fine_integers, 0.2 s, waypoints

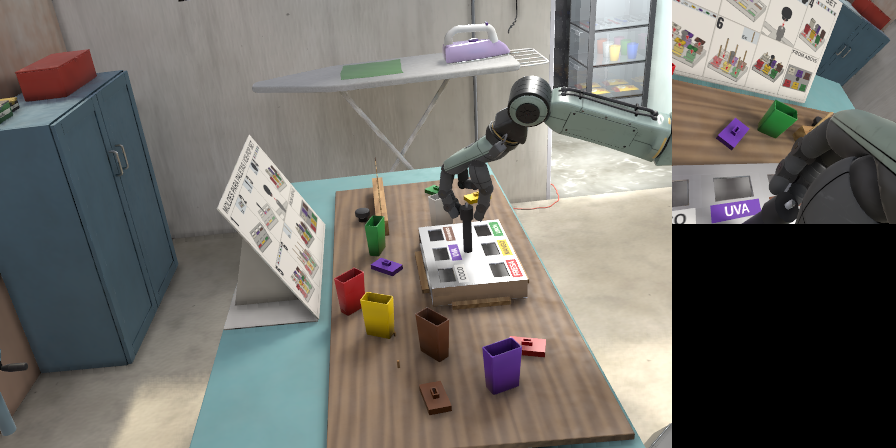R 571 -273 150, -1 0 -100, 62 -79 0, 30, tips 19 31 149, 31 81 150, 8 81 150, -13 48 79. Base. Camera 986 843 724, -12 -89 -44, -97 19 -12
57061,-27305,14972,-29681,-10253,151,3036,1924,3125,14882,3053,8055,14990,842,8087,15004,-1325,4838,7931,0,0,0

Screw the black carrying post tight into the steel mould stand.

57054,-27373,14979,-26114,-17409,22,2918,1941,3126,14907,3052,8061,14988,863,8093,15021,-1327,4829,7948,-65,1,0
